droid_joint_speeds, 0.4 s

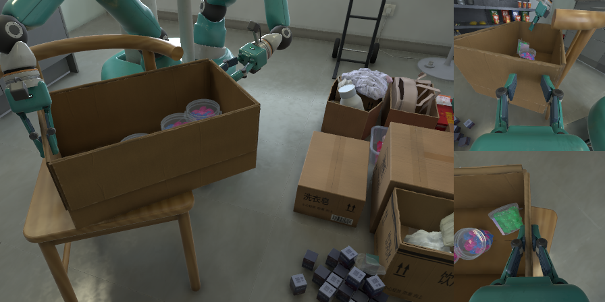R joints 81 13 77 24 53 -59, 220 -746 549, 41 -26 -87, -56 -83 -2, 8. L joints -33 53 96 83 58 44, 382 -276 548, -30 -93 -19, -95 31 1, 48. Torso joints 33. Camera 820 -1068 1010, -37 68 -63, 88 48 0

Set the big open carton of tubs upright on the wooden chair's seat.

[0.11, 0.15, -0.29, 0.02, 0.16, -0.03, 1.00, -0.12, 0.08, -0.05, 0.18, -0.05, -0.07, 0.50, 0.000]
